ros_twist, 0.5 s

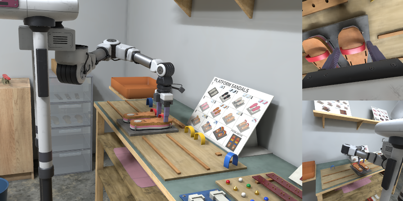R 647 -52 72, 0 0 -100, -1 -100 0, 73. Base. Camera 50 -1341 508, 37 90 -25, 93 -37 6

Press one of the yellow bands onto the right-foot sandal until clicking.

twist: {linear: {x: 0.016, y: -0.029, z: 0.112}, angular: {x: 0.00, y: 0.00, z: 0.00}}
gripper: {position: 0.073}
cmd_vel: {linear: {x: 0.000, y: 0.000}, angular: {z: 0.000}}
